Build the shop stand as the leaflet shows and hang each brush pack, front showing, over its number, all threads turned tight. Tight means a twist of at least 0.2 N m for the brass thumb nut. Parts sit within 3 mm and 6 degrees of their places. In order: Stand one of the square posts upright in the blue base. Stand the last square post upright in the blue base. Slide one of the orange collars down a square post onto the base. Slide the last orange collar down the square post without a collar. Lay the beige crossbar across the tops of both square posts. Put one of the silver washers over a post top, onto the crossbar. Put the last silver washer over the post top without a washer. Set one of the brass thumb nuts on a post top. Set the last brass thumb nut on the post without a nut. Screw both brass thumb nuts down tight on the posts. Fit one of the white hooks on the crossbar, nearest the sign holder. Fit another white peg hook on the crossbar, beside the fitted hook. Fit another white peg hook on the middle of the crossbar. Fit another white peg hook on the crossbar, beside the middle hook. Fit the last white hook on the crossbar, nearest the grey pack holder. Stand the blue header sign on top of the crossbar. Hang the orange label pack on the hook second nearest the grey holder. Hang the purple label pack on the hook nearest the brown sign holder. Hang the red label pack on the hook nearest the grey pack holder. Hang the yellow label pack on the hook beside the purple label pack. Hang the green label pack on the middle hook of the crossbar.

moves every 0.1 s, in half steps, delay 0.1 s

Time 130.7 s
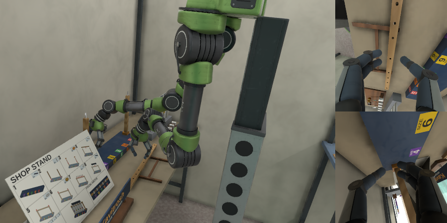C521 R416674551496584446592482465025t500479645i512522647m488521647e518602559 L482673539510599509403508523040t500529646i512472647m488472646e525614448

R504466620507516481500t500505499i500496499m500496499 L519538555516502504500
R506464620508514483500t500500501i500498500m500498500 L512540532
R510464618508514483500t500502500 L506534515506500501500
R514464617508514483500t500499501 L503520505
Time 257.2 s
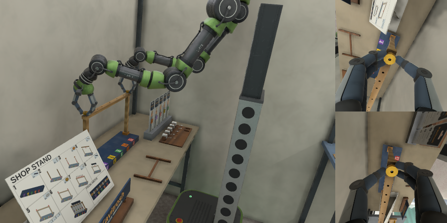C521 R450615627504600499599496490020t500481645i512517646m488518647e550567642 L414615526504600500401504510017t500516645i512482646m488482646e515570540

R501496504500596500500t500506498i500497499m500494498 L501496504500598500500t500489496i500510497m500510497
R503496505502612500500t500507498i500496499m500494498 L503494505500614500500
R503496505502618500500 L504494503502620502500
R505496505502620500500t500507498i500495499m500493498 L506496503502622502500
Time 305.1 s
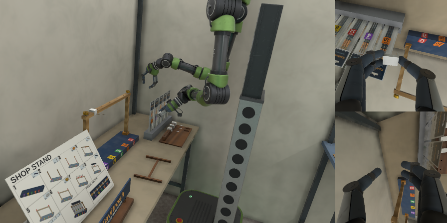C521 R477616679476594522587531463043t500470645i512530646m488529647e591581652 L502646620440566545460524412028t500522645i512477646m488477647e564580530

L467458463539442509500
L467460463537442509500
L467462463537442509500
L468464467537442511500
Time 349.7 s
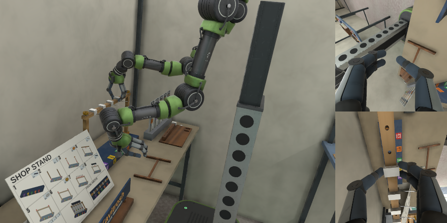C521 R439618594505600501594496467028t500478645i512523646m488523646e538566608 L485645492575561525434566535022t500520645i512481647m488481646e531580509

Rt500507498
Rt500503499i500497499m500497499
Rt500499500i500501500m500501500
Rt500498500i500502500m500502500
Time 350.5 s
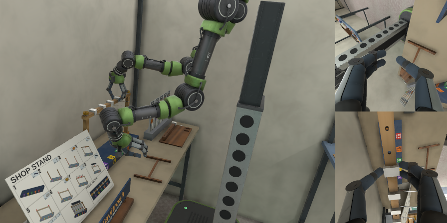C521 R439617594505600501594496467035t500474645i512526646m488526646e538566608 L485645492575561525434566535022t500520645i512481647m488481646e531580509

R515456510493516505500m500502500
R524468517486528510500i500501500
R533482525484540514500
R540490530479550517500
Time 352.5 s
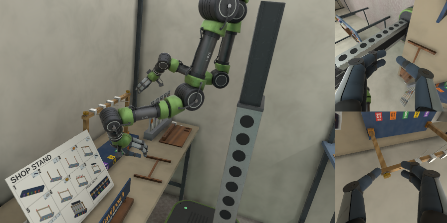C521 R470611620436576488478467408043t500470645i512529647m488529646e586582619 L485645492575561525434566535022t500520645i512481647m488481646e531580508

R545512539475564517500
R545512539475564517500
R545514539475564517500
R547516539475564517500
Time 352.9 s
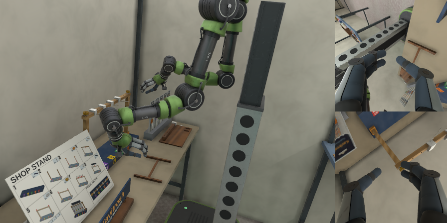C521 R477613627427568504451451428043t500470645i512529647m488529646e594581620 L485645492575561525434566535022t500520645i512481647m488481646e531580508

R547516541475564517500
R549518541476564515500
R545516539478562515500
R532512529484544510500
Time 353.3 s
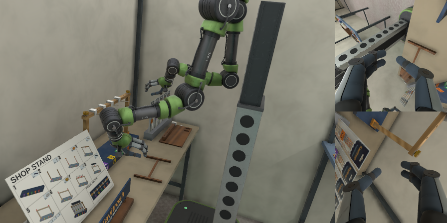C521 R485616634425563523434437458043t500470645i512529647m488529646e600581621 L485645492575561525434566535022t500520645i512481647m488481646e531580508

hold
R507502505
hold
hold
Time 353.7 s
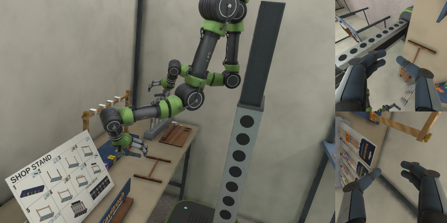C521 R489618638428561533431432476043t500470645i512529647m488529646e602581620 L485645492575561525434566535022t500520645i512481647m488481646e531580508

hold
R518506515493522505500
R533514527486544510500
R545520539482560516500
R547520541479564517500
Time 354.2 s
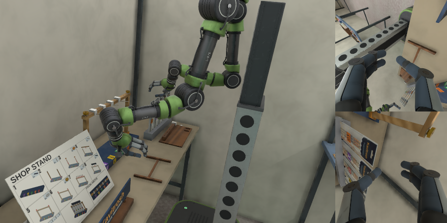C521 R491619640430561538430430485043t500470645i512529647m488529646e603580620 L485645492575561525434566535022t500520645i512481647m488481646e531580508

R545522543479566517500
R545524541477566517500
R543524538477564517500
R541524538477564517500
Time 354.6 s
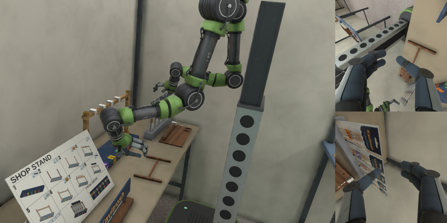C521 R499622647443560556439423520043t500470645i512529647m488529646e606580620 L485645492575561525434566535022t500520645i512481647m488481646e531580508

R539526536477564517500
R539528536477566517500
R540530534477564517500
R538530533477564517500
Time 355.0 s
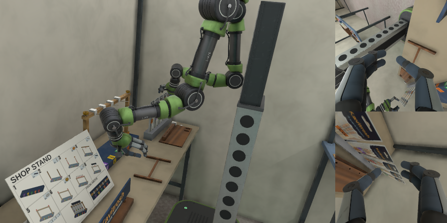C521 R506627653460563566460423550043t500470645i512529647m488529646e607580618 L485645492575561525434566535022t500520645i512481647m488481646e531580508

R536532531477564519500
R534534531477564519500
R534536529477564519500
R534536529477564519500
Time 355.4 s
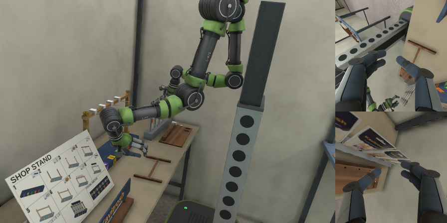C521 R512633659479569569492429570043t500470645i512529647m488529646e607580616 L485645492575561525434566535022t500520645i512481647m488481646e531580508

R532538529477564519500
R532538531477564519500
R532540531477562519500
R532542531477562519500
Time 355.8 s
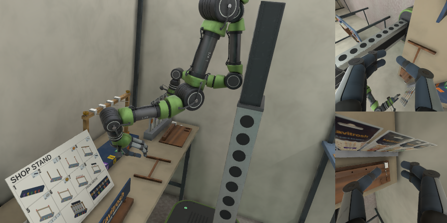C521 R518640664497577563527440575043t500470645i512529647m488529646e606580613 L485645492575561525434566535022t500520645i512481647m488481646e531580508

R532544531477562521500
R530544532477564521500
R530544534479564521500
R530546534479564521500
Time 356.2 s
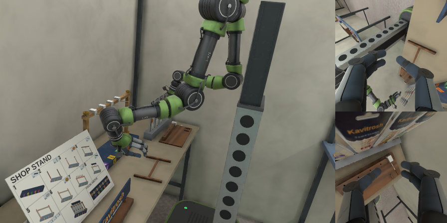C521 R523647669509586551561455566043t500470645i512529647m488529646e604580611 L485645492575561525434566535022t500520645i512481647m488481646e531580508

R530548534479564521500
R528550534479564521500
R523550536479564519500
R521550535479564519500
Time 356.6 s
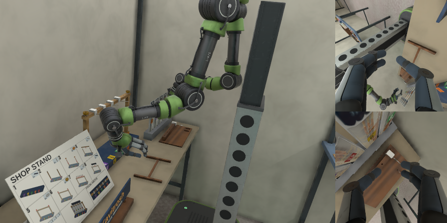C521 R528656675514593534586471542043t500470645i512529647m488529646e600580610 L485645492575561525434566535022t500520645i512481647m488481646e531580508

R519550537481562522500
R517550537481562522500
R513548538481562522500
R509546538479560519500
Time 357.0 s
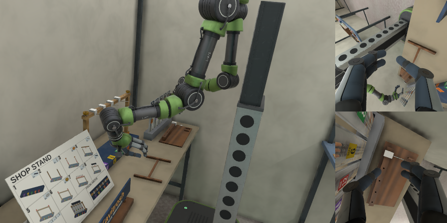C521 R531665680512598517599486509043t500470645i512529647m488529646e596581611 L485645492575561525434566535022t500520645i512481647m488481646e531580508

R506544533481552518500
R504542529484542514500
R501544518491530509500
R503544510495518505500
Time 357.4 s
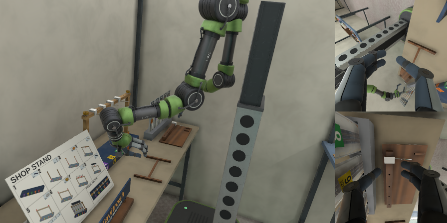C521 R532673686505600502597496478043t500470645i512529647m488529646e591581616 L485645492575561525434566535022t500520645i512481647m488481646e531580508

R501532504
hold
R502504500500500500500
R502500500
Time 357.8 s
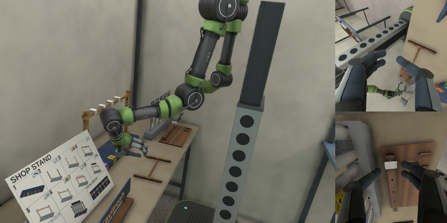C521 R532679687503600500595497470043t500470645i512529647m488529646e589582619 L485645492575561525434566535022t500520645i512481647m488481646e531580508

hold
hold
R502512500500500502500
R502522500
R502532500
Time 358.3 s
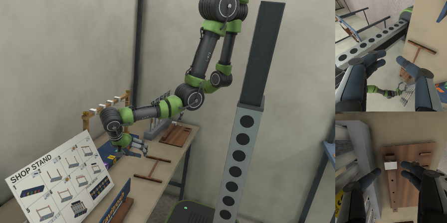C521 R532680687503600499595497470043t500470645i512529647m488529646e588582619 L485645492575561525434566535022t500520645i512481647m488481646e531580508

R502534500
R500534500
R500530500
R502520500
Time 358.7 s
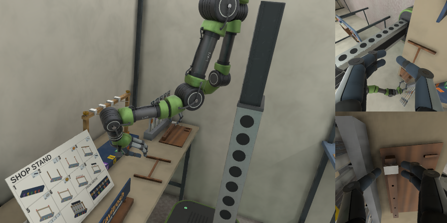C521 R532686688502600499595498470043t500470645i512529647m488529646e587582622 L485645492575561525434566535022t500520645i512481647m488481646e531580508

R502510498
hold
Rt500503500i500496500m500496500
Rt500510500i500495500m500490500
Rm500495500
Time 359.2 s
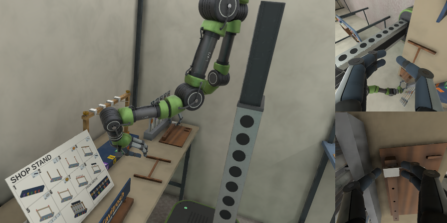C521 R532688687502600499595498470042t500470645i512529647m488529646e586581624 L485645492575561525434566535022t500520645i512481647m488481646e531580508

R502500500t500504500i500495500m500495500
Rt500499500i500495500m500501500
Ri500499500
Rt500504499i500499499m500498499
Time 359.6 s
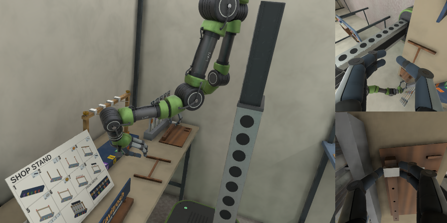C521 R532688687502600499595498470031t500476645i512524647m488524647e586581624 L485645492575561525434566535022t500520645i512481647m488481646e531580508

Rt500509498i500497499m500494499
R502496500i500495499
R502482500
R502468500i500494498m500493498
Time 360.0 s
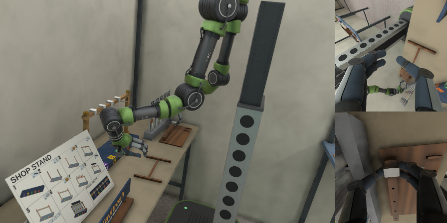C521 R532688688502600499595498470029t500478645i512524646m488523647e586581624 L485645492575561525434566535022t500520645i512481647m488481646e531580508

R502458498
R502458498
R502468500498500500500
hold
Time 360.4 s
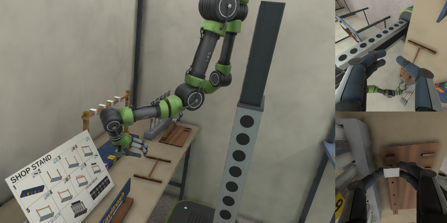C521 R532681687502600500595498470028t500478645i512523646m488523646e588582620 L485645492575561525434566535022t500520645i512481647m488481646e531580508

R502494500
hold
hold
hold
hold
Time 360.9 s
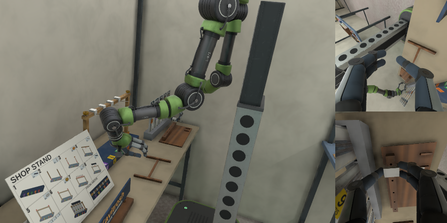C521 R532680687502600499595497470028t500478645i512523646m488523646e588582620 L485645492575561525434566535022t500520645i512481647m488481646e531580508

hold
R500500498
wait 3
R500492498504492501500
R499482494508480501500
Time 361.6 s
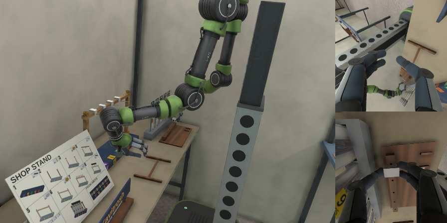C521 R531680687502600499595497470028t500478645i512523646m488523646e588582620 L485645492575561525434566535022t500520645i512481647m488481646e531580508

R495468489512466500500
R494456487514456500500
R492446483516446500500
R490440483520438501500
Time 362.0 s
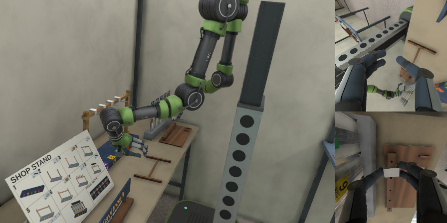C521 R531676686502600505599498486028t500478645i512523646m488523646e590582616 L485645492575561525434566535022t500520645i512481647m488481646e531580508

R489436480522434501500
R489432480522432501500t500508498
R489432480520432501500i500494499m500493498
R488432482520434501500
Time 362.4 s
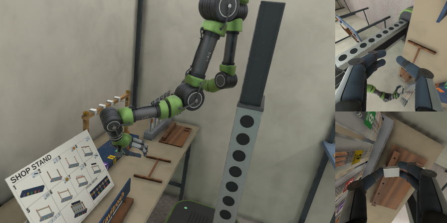C521 R529665683498598518597498523028t500478645i512523646m488523646e594581611 L485645492575561525434566535022t500520645i512481647m488481646e531580508

R487434480522434503500
R487434480522434503500
R485436478522434503500
R485436480522434503500
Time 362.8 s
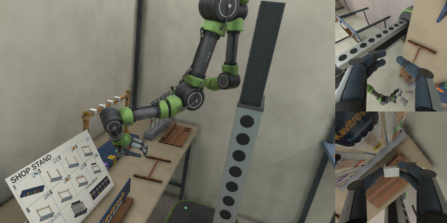C521 R526653680488595528581493559028t500478645i512523646m488523646e597580607 L485645492575561525434566535022t500520645i512481647m488481646e531580508

R485438480522434503500
R485440478524434503500
R483444477524434505500
R481446477524434505500
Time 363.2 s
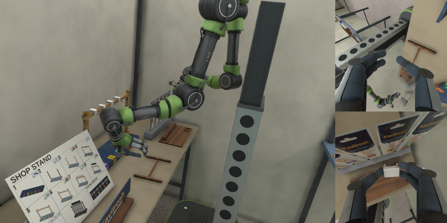C521 R523642676474591533552484584028t500478645i512523646m488523646e599580605 L485645492575561525434566535022t500520645i512481647m488481646e531580508

R479448477524434505500
R477452475525434506500
R476456472525434508500
R476458472525436508500
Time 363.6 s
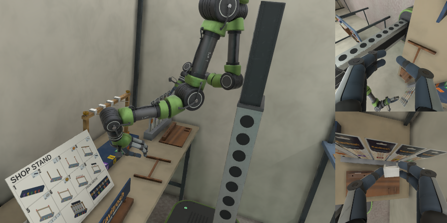C521 R518633672458585533517472595028t500478645i512523646m488523646e601580605 L485645492575561525434566535022t500520645i512481647m488481646e531580508

R474460472525436508500
R472462470525436508500
R470464472525434510500
R470466470525434510500
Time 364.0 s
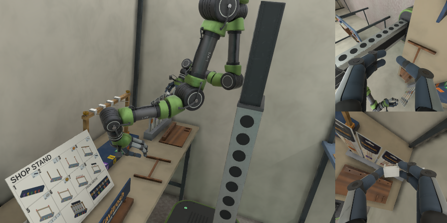C521 R513626667443578526483458589028t500478645i512523646m488523646e601580606 L485645492575561525434566535022t500520645i512481647m488481646e531580508

R468468469525434510500
R466470469525436510500
R466474467525436510500
R464476467525434510500
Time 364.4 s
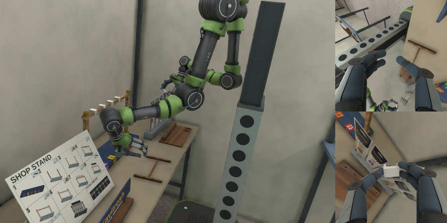C521 R507621661431572512454444569028t500478645i512523646m488523646e600580608 L485645492575561525434566535022t500520645i512481647m488481646e531580508

R464476469525434510500
R464478471523438509500
R475484478515456506500
hold
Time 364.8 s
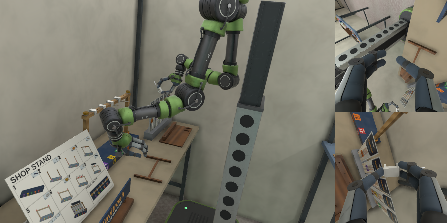C521 R500617655426567495437433538028t500478645i512523646m488523646e597581612 L485645492575561525434566535022t500520645i512481647m488481646e531580508

hold
hold
hold
hold
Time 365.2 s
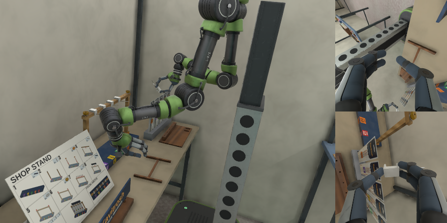C521 R498616654426566490434431529028t500478645i512523646m488523646e596581614 L485645492575561525434566535022t500520645i512481647m488481646e531580508

hold
R502500502
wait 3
R489492490510478503500
R472486480517456506500
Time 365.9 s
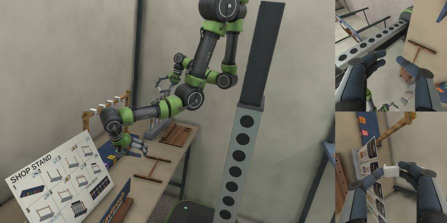C521 R498616654426566490434431530028t500478645i512523646m488523646e596581614 L485645492575561525434566535022t500520645i512481647m488481646e531580508

R459480472523440509500
R456480470523436509500
R456480470523434509500
R456482468523434509500
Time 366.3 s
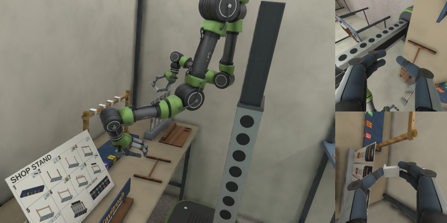C521 R493613650428565476433426502028t500478645i512523646m488523646e591582617 L485645492575561525434566535022t500520645i512481647m488481646e531580508

R456482468523434509500
R456482470523434509500
R456482470523434509500
R454482469525434508500
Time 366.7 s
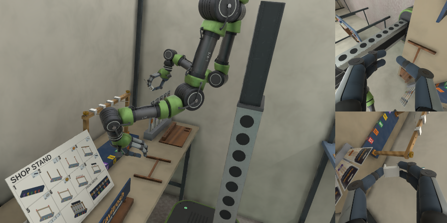C521 R485610644438566458443425466028t500478645i512523646m488523646e583581622 L485645492575561525434566535022t500520645i512481647m488481646e531580508

R454484467525434508500t500507498i500495499
R454482467525434508500t500505498i500496499m500494498
R454482467523434507500
R454482467523434507500
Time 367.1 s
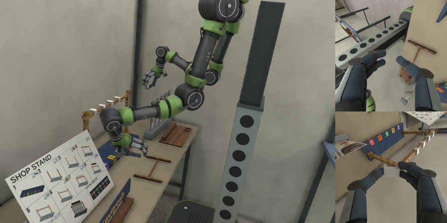C521 R477608638454571446466430437028t500478645i512523646m488523646e573580626 L485645492575561525434566535022t500520645i512481647m488481646e531580509

R454484465524434505500
R456484466524434505500
R456484466524436505500
R456484466524436505500
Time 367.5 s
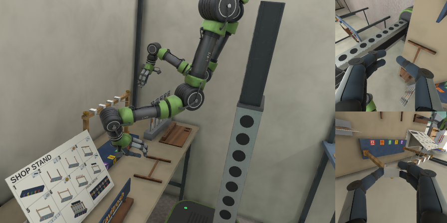C521 R469605632474577442497440420028t500478645i512523646m488522646e562578627 L485645492575561525434566535022t500520645i512481647m488481646e531580509

R457486464525436506500
R457488464525434506500
R458490466525434506500
R458492466524434505500
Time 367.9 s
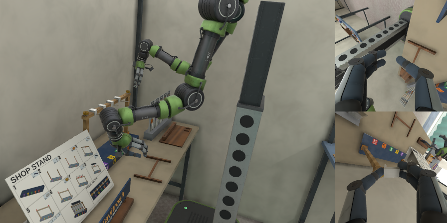C521 R462603626494585448530452418028t500478645i512523646m488522646e552574626 L485645492575561525434566535022t500520645i512481647m488481646e531580509

R460496468524434503500t500507498
R460498468526436504500t500508498i500495499m500493498
R460502470526436504500i500494499
R460506470526436504500
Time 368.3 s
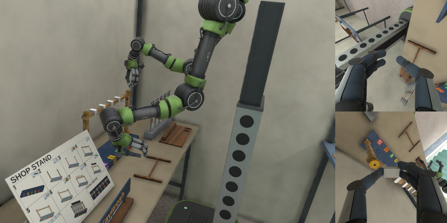C521 R454603621510592462561464430028t500478645i512523646m488522646e543570623 L485645492575561525434566535022t500520645i512481647m488481646e531580509

R463512473526438504500
R467516475524440503500
R472522480520448503500
R480526487516458500500
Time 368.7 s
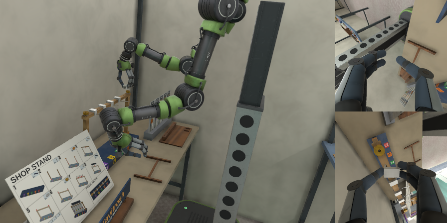C521 R448605616520596482584474453027t500478645i512523647m488522646e536566619 L485645492575561525434566535022t500520645i512481647m488481646e531580509

R487534492512474502500t500505499i500497499m500495499
R494538497508486501500
R500528500
R502514500
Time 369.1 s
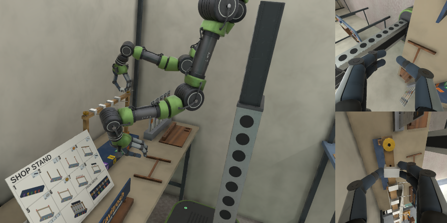C521 R444610614522597494592478468028t500478645i512523647m488522646e534565617 L485645492575561525434566535022t500520645i512481647m488481646e531580509

hold
hold
hold
R504502499498488498500
R505504497499478496500
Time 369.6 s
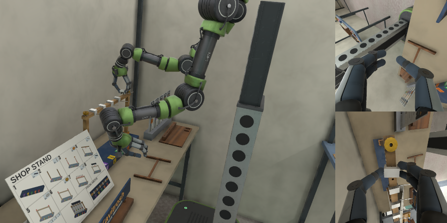C521 R444612614522598495592478469028t500478645i512523647m488523646e534565617 L485645492575561525434566535022t500520645i512481647m488481646e531580509

R503506496499480496500
R501504496
R502506498
R504506499500500502500
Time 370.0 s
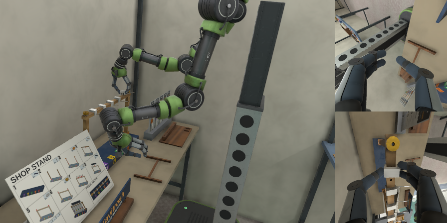C521 R444614614524597497594476478028t500478645i512523647m488523646e534564617 L485645492575561525434566535022t500520645i512481647m488481646e531580509

R508504499501500508500
R512502500504500517500
R514502498509500525500
R514504498512500530500
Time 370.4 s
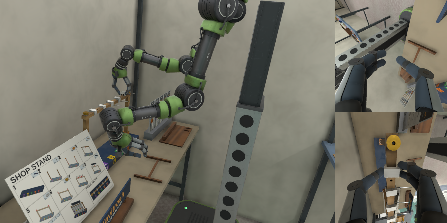C521 R445615613521598497595479478028t500478645i512523647m488523646e536566616 L485645492575561525434566535022t500520645i512481647m488481646e531580509

R512508498509500525500
R508512501506500517500
R502514500
R500514502
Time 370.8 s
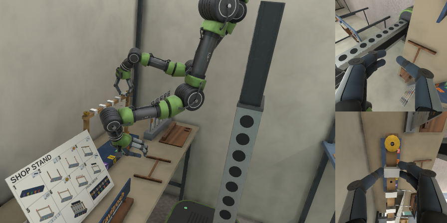C521 R446616613506600502597495477028t500478645i512523647m488523646e545571616 L485645492575561525434566535022t500520645i512481647m488481646e531580509

R500510502
hold
hold
hold
